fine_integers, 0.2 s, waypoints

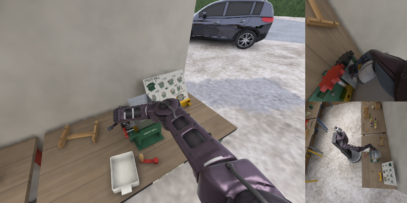R 655 -162 189, -1 -31 -95, 100 -3 0, 11, tips 11 24 103, 14 59 104, 6 36 54, -8 34 50, -18 34 45. Base. Head -29 38. Camera 125 -44 773, 68 -38 -62, -49 -87 0
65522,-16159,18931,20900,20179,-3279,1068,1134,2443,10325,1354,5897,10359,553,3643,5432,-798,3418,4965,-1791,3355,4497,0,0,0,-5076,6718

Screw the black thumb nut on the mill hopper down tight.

65890,-16234,19091,24015,16790,-3734,0,2011,6878,7239,2271,1158,7004,551,3641,5422,-800,3418,4850,-1784,3439,4363,-7,-1,-2,-5083,6719
